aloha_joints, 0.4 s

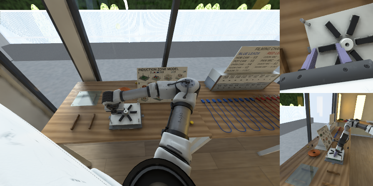R joints 7 100 -99 125 -107 77 92, 536 353 78, 29 16 -94, 48 -88 1, 53. Torso joints 672. Base. Camera 245 36 629, 66 32 -68, 44 -90 0
[0.129, 1.739, -1.728, 2.187, -1.869, 1.353, 1.612, 0.48, 0.672, 0.000, 0.000, 0.000]

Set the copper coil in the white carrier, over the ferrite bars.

[0.125, 1.745, -1.630, 2.025, -1.716, 1.400, 1.699, 0.64, 0.672, 0.000, 0.000, 0.000]
